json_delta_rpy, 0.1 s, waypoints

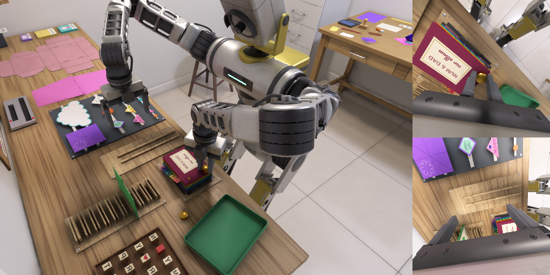R 377 -203 159, 0 0 -100, -100 7 0, 110. L 274 49 61, 0 0 -100, -45 89 0, 23. Base. Camera 625 476 697, -47 -56 -68, -77 64 0

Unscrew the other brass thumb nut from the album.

{"right": {"position": {"x": -0.4, "y": 0.6, "z": -0.2}, "rotation": {"roll": -0.1, "pitch": -0.1, "yaw": 0.3}}, "left": {"position": {"x": -0.1, "y": -0.8, "z": 0.9}, "rotation": {"roll": 0.1, "pitch": -0.1, "yaw": 24.3}, "grip": 0.11}}
